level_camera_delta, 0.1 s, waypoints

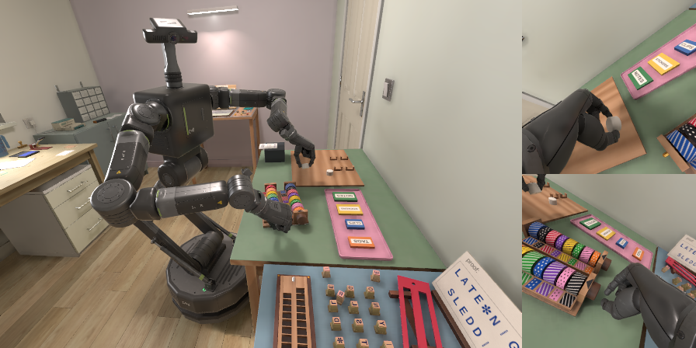R 25 507 599, -2 96 26, 100 0 7, 0, tips 15 36 124, 16 58 125, 6 44 74, -10 40 66, -21 39 59. L 166 443 919, 4 100 -3, -100 4 4, 15, tips 15 -24 124, 15 -64 125, 7 -45 62, -10 -42 56, -22 -41 51. Base. Camera 547, -3 46 89, 100 6 0

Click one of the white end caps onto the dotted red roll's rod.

R500499500502500500499t500500500i500500500m500499500r500500499l500500500 L463499498473498501486t501487497i502513496r500501501l501500500 B500500500
